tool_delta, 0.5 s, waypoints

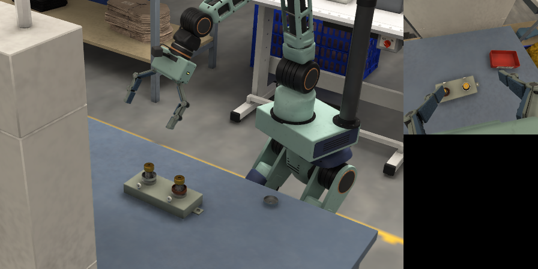R -117 832 1526, -44 83 -33, -80 -19 57, 138. Base. Camera 1068, 2 50 86, 100 -3 0

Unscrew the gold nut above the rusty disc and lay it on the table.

R491463521505482507437 B500500500
